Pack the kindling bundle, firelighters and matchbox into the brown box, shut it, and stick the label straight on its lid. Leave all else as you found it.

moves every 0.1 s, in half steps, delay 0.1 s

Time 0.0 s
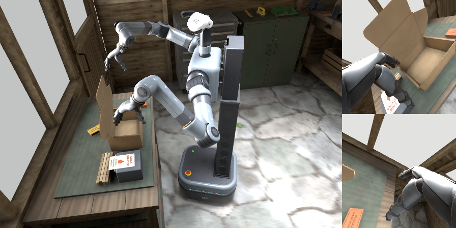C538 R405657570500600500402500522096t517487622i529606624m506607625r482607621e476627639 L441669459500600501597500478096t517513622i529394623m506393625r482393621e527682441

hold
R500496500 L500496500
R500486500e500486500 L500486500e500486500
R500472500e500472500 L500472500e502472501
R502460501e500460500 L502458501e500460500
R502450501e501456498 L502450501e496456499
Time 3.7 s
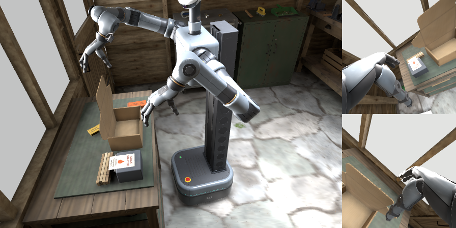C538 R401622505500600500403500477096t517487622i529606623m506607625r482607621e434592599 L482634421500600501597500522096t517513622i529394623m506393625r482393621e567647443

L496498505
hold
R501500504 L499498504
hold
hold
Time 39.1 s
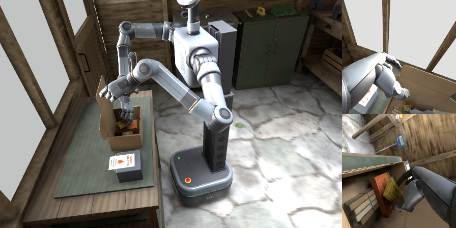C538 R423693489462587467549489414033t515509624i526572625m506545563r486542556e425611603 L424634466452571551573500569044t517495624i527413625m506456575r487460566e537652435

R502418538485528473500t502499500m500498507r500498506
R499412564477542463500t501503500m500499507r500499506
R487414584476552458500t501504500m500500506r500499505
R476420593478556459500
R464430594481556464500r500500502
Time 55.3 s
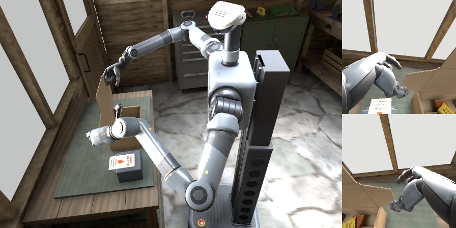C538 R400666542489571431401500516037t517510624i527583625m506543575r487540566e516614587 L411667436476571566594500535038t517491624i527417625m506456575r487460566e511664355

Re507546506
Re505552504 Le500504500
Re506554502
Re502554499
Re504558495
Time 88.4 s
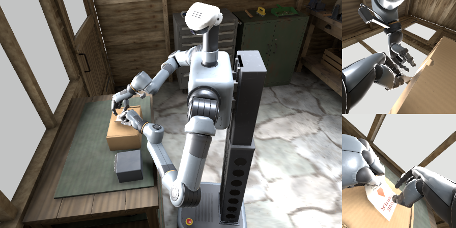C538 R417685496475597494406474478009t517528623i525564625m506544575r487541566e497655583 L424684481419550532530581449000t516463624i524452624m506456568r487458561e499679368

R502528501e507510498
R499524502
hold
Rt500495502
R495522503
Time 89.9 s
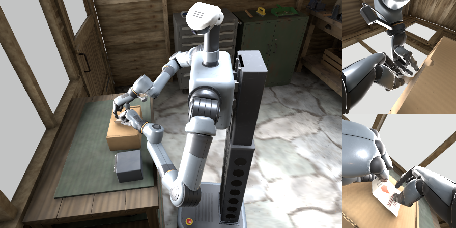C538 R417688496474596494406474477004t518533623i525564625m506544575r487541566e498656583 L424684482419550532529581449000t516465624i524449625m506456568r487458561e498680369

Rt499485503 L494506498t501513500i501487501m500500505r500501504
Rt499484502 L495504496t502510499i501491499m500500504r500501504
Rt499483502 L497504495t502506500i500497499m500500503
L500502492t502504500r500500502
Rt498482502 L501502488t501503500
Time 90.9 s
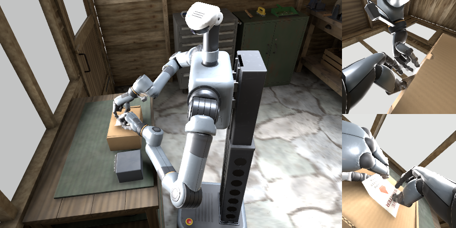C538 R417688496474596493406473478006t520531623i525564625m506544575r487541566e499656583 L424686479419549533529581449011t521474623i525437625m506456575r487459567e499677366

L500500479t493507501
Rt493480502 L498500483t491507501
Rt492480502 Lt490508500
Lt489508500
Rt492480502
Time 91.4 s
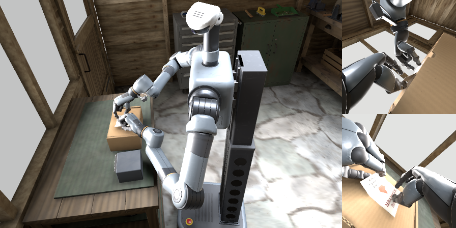C538 R417688496474596493406473478008t519530623i525564625m506544575r487541566e499657583 L424685476419549532529581450013t517476624i525437625m506456575r487459567e501676364

L496502501t498503500
L496500499t500502500
Rt494480501 L498498491t501501500
R499526512502502499500 L498496483t503500500
Rt494480501 L498494479t504496500
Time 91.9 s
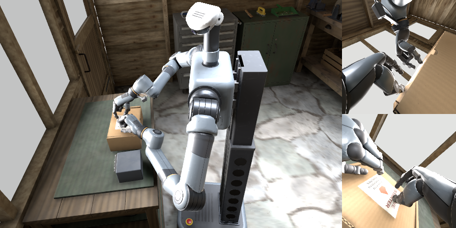C538 R417688495474596493406473477008t517529624i525564625m506544575r487541566e498656583 L424685473419550532530581449017t512479624i525437625m506456575r487459567e501674362

L498484477t504494500
R501522513 L500470471t502493500
R501506513501500498500 L502464455t501494500
R501488504501498498500 L504464439e517422447
R500482471t496485500 L508464434e517404447
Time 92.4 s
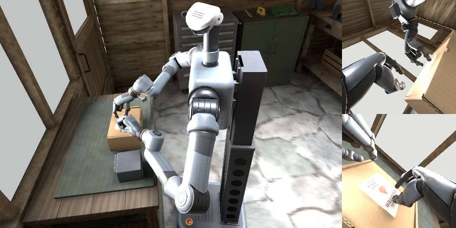C538 R417688496475597493406474478013t515524625i525564625m506544575r487541566e499656583 L425679464419550532529581449009t516472624i525437625m506456575r487459567e504665354

R498484441t501501500 L507466436
R497500445t504514499 L507472446
R497520466t505516499 L505480460
R499526487t504512499 L503488482
R500522500t502506499
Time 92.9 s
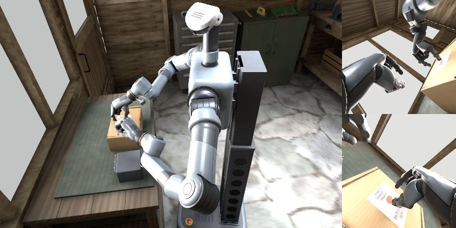C538 R417687486475597494406474477015t515523624i525564625m506544575r487541566e491660576 L427671449420550532530581449008t517470624i525437625m506456575r487459567e508641344

R501516504
Rt501502500
R494514500
R494512500
R495500503e497492503
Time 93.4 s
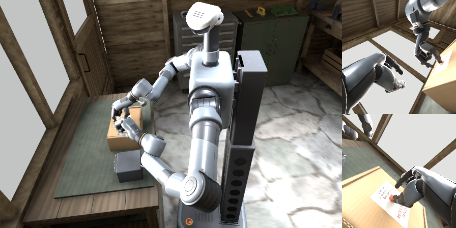C538 R418688486475597493406474477009t516529623i525564625m506544575r487541566e492661576 L427671448419550532529581449008t517470624i525437625m506456575r487459567e508640343

R497486497t502500500
R497478472t501500500
R504482447
R505502452t499499500
R502520471
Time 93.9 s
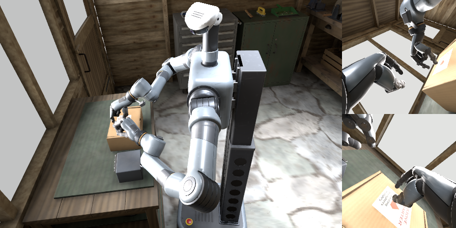C538 R417685480475597493406474477008t518529623i525564625m506544575r487541566e487661572 L427671448419550532530581449008t517470624i525437625m506456575r487459567e508640343

R501526490
R499522502
hold
R498514501
hold
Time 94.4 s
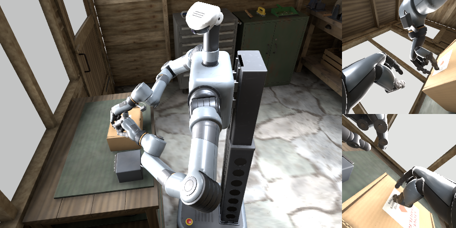C538 R418688476475597493406474477007t517530623i525564625m506544575r487541566e486664569 L427671448419550532529581449008t517470624i525437625m506456575r487459567e509640343

hold
Rt500497501
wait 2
Rt500496502
hold
L494502500
Rt500495501
hold
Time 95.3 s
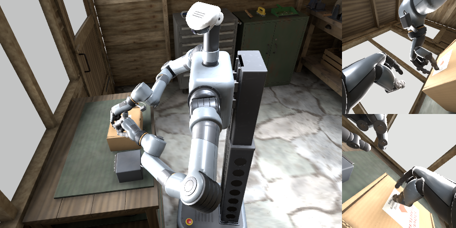C538 R418688476475597493406474477007t517530624i525564625m506544575r487541566e486664569 L427671448419550532529581449008t517470624i525437625m506456575r487459567e508640343

L496502499
Rt500495501
R498510501t500492501i500502500 L499500498t500503500i500498500
R498490501t500485500i501508500e493490504 L509488484t500508500i501492500
R498466506t500477500i501513500 L518476472t500513500i501487500
R505450520t500482499i501512500 L525470470t500516500i501484500
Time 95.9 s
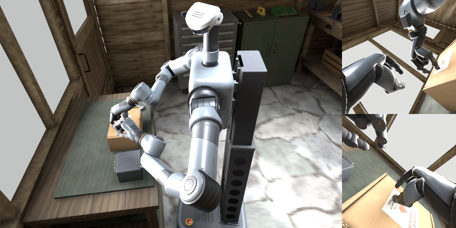C538 R418687476476597493406475477014t517524624i525567625m506544575r487541566e485663569 L427670446419550532530581449012t517473624i525434625m506456575r487459567e509636343

R511450542t500495499 L526472474t500514500i501487500
R519450574t500503500 L516484486
R522454593
R517464580e560450562
R514474554
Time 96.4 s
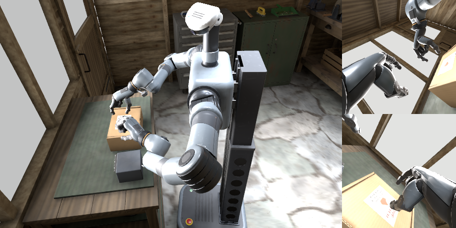C538 R421674491475597493406474477032t517512624i526579625m506544575r487541566e493655581 L432665441419550532530581449038t517491624i527416625m506456575r487459567e507615343

R510476538502498501500e538492521
R509476534e544588477 L501500498
R510476538e550670416
R509482544e545666388
R505492528501502498500e523592423
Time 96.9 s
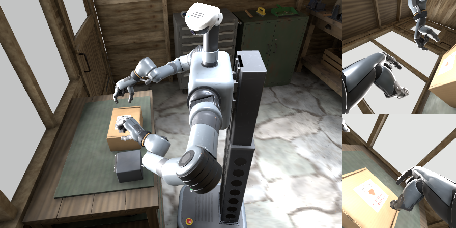C538 R424667503474596493407473476032t517513624i526579625m506544575r487541566e506668579 L432665441419550532530581449039t517492624i527416625m506456575r487459567e508615343

R502500509
hold
hold
hold
hold
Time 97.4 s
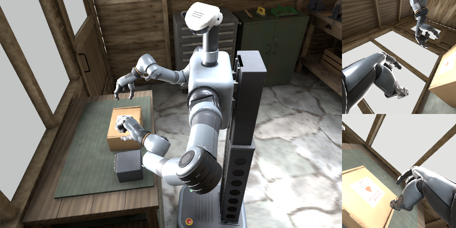C538 R424666507475597494406474477032t517513624i526579625m506544575r487541566e509679570 L432665441419550532530581449039t517492624i527416625m506456575r487459567e508615343

L502500499
R499500498 L504500499
hold
hold
hold
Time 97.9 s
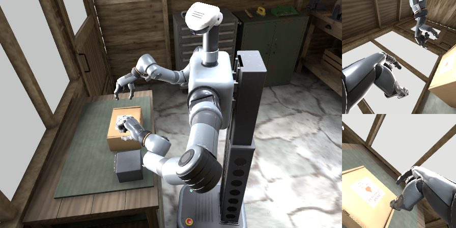C538 R424666507475597494406474477032t517513624i526579625m506544575r487541566e509679570 L432665441419550532530581449039t517492624i527416625m506456575r487459567e508614343

L500498500
hold
hold
hold
hold
hold
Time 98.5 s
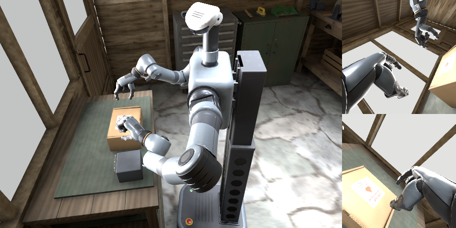C538 R424666507475597494406474477032t517513624i526579625m506544575r487541566e509679570 L432664441419550532530581449039t517492624i527416625m506456575r487459567e507614343

hold
hold
hold
hold
hold
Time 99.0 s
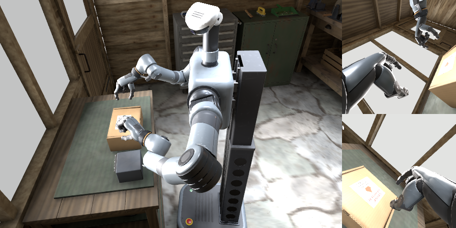C538 R424666507475597494406474477032t517513624i526579625m506544575r487541566e509679570 L432665441419550532530581449039t517492624i527416625m506456575r487459567e507614343

done
